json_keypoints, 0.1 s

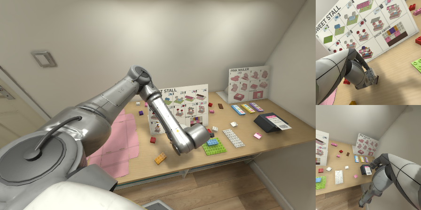R 598 -313 435, 0 0 -100, 100 0 0, 104, tips 9 -10 133, 25 112 135, 7 113 135, -11 113 131. L 500 88 63, -1 1 -100, -70 -71 0, 14, tips 15 -31 134, 16 -72 135, 7 -49 68, -11 -46 60. Base. Head 29 41. Camera 129 39 638, 66 36 -66, 48 -88 0
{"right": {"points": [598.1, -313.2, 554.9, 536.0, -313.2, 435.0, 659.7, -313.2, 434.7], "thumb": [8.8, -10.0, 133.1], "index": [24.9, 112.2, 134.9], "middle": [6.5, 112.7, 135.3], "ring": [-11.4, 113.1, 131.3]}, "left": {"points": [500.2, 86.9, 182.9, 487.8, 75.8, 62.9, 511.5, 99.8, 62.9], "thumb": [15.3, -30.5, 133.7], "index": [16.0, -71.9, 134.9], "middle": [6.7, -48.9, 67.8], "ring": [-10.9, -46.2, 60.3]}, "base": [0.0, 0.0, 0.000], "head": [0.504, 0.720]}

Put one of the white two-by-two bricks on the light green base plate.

{"right": {"points": [598.2, -313.4, 554.8, 536.0, -313.2, 435.0, 659.7, -313.2, 434.6]}, "left": {"points": [516.3, 34.0, 184.4, 508.4, 27.6, 64.4, 524.0, 40.9, 64.4], "thumb": [17.2, -57.9, 123.8], "index": [20.6, -44.8, 124.6], "middle": [6.7, -49.1, 67.9], "ring": [-10.9, -45.6, 60.6]}, "head": [0.503, 0.720]}
